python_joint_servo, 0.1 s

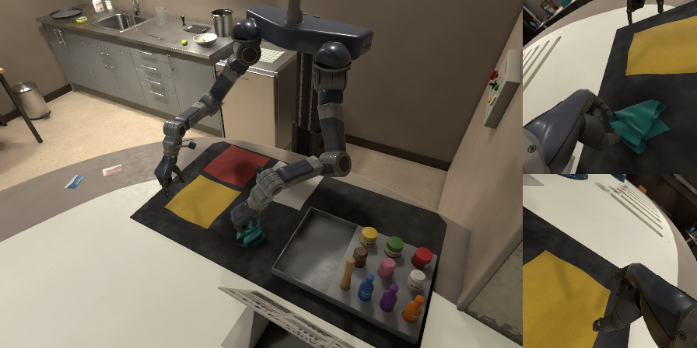R joints 33 41 -58 74 35 -59 10, 604 -136 77, -2 12 -99, 97 25 1, 58, tips 15 -3 125, 15 97 126, 7 43 74, -10 40 66, -22 39 60. L joints 42 42 -49 75 49 -80 -29, 551 232 92, -15 4 -99, -78 61 14, 17, tips 15 -24 124, 15 -69 125, 6 -43 74, -10 -40 66, -22 -39 60. Torso joints 792. Base. Camera 1011 797 989, -51 -53 -67, -69 72 -4
right.servo_j([0.574, 0.721, -1.014, 1.292, 0.614, -1.035, 0.179])
right.gripper.move(0.058)
right.move_thumb(0.015, -0.003, 0.125)
right.move_index(0.015, 0.097, 0.126)
right.move_middle(0.007, 0.043, 0.074)
right.move_ring(-0.010, 0.040, 0.066)
right.move_little(-0.022, 0.039, 0.060)
left.servo_j([0.729, 0.738, -0.856, 1.305, 0.853, -1.389, -0.515])
left.gripper.move(0.017)
left.move_thumb(0.015, -0.024, 0.124)
left.move_index(0.015, -0.069, 0.125)
left.move_middle(0.006, -0.043, 0.074)
left.move_ring(-0.010, -0.040, 0.066)
left.move_little(-0.022, -0.039, 0.060)
torso.move(0.792)
base.move(0.000, 0.000, 0.000)

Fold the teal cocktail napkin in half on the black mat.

right.move_middle(0.007, 0.043, 0.075)
right.move_little(-0.021, 0.039, 0.060)
left.servo_j([0.746, 0.747, -0.853, 1.286, 0.940, -1.421, -0.694])
left.move_little(-0.021, -0.040, 0.059)
